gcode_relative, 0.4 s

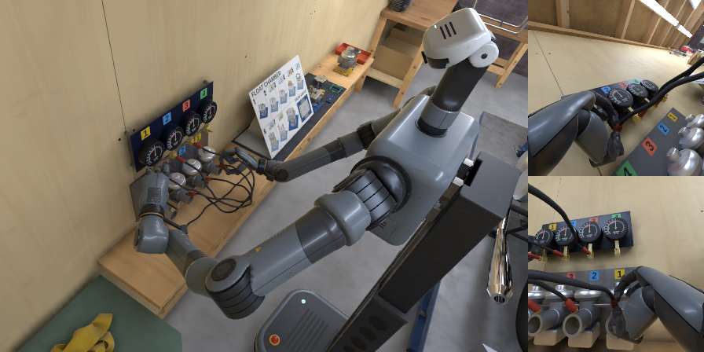R 606 21 104, 54 74 -40, 71 -14 69, 0, tips 16 35 107, 25 57 109, 6 45 63, -14 43 56. L 620 279 242, 71 -57 -41, -22 38 -90, 0, tips 17 -34 108, 25 -56 109, 6 -45 63, -14 -43 56. Base. Camera 10 736 1039, 35 -60 -72, -78 -61 14

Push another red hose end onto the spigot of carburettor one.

T1 G91 G1 X-0.9 Y-0.7 Z0.8 A0.0 B0.0 C0.0 S3.2
T1 M100 (thumb) -4.5 -23.8 12.6
T1 M100 (index) 1.5 21.5 14.6
T2 G91 G1 X-1.1 Y-1.3 Z0.2 A0.0 B0.0 C0.0 S3.0
T2 M100 (thumb) -4.4 23.6 13.7
T2 M100 (index) 1.5 -21.3 13.6
